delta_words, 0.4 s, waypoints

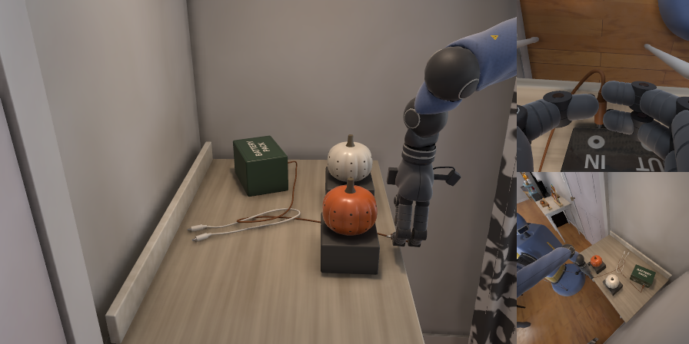R 273 557 857, -7 100 2, -12 1 -99, 3, tips 0 -16 159, 15 8 161, -15 11 161. Base. Camera 586, -2 42 91, 100 4 0

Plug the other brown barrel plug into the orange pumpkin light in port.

R left 5 down 2 away 2 tipaway 0 close 3t500510494i500491495m500491495 B500500500
